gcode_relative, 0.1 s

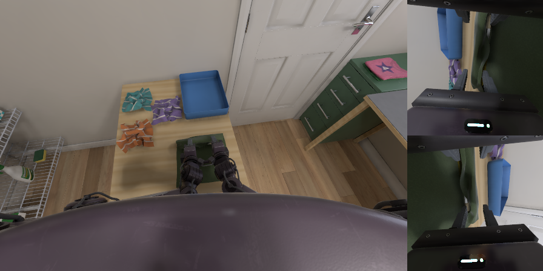R 477 -65 798, 85 13 -50, 50 6 86, 37. L 465 47 798, 86 6 -51, -51 -5 -86, 35. Base. Camera 120 -3 1509, 49 -2 -87, -4 -100 0

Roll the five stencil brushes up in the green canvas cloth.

T1 G91 G1 X-3.8 Y-0.5 Z2.2 A0.0 B0.2 C0.0 S33.6
T2 G91 G1 X-3.7 Y-0.4 Z2.6 A0.0 B0.3 C0.0 S32.0
